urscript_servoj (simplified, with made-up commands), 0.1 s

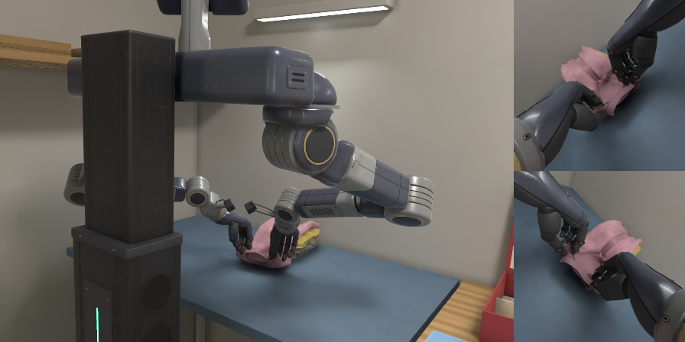R joints 20 65 -109 97 21 -49 75, 437 83 47, 3 18 -98, 85 52 12, 0, tips 19 48 121, 25 60 126, 4 55 124, -13 51 122, -28 53 109. L joints 89 53 -121 117 20 -46 45, 415 187 45, 9 -14 -99, -98 16 -11, 0, tips 17 -46 121, 21 -61 126, 4 -59 125, -12 -54 122, -28 -56 109. Torso joints 581. Base. Camera -547 -612 484, 78 61 -16, 62 -78 4
right: servoj([0.3427, 1.1264, -1.8954, 1.6859, 0.3737, -0.8556, 1.3130])
right: rq_move(255)
right: set_thumb([0.019, 0.048, 0.121])
right: set_index([0.025, 0.060, 0.126])
right: set_middle([0.004, 0.055, 0.124])
right: set_ring([-0.013, 0.051, 0.122])
right: set_little([-0.028, 0.053, 0.109])
left: servoj([1.5454, 0.9262, -2.1135, 2.0429, 0.3448, -0.7952, 0.7821])
left: rq_move(255)
left: set_thumb([0.017, -0.046, 0.121])
left: set_index([0.021, -0.061, 0.126])
left: set_middle([0.004, -0.059, 0.125])
left: set_ring([-0.012, -0.054, 0.122])
left: set_little([-0.028, -0.056, 0.109])
set_torso([0.581])
set_base([0.000, 0.000, 0.0000])

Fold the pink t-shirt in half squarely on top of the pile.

right: servoj([0.3361, 1.1397, -1.8920, 1.6893, 0.3848, -0.8629, 1.3206])
right: set_thumb([0.019, 0.073, 0.107])
right: set_index([0.020, 0.038, 0.117])
right: set_middle([0.005, 0.047, 0.120])
right: set_ring([-0.013, 0.051, 0.121])
left: servoj([1.5375, 0.9419, -2.1014, 2.0482, 0.3704, -0.7964, 0.7779])
left: set_thumb([0.020, -0.071, 0.107])
left: set_index([0.020, -0.039, 0.117])
left: set_middle([0.004, -0.051, 0.121])
set_base([0.000, 0.000, 0.0002])
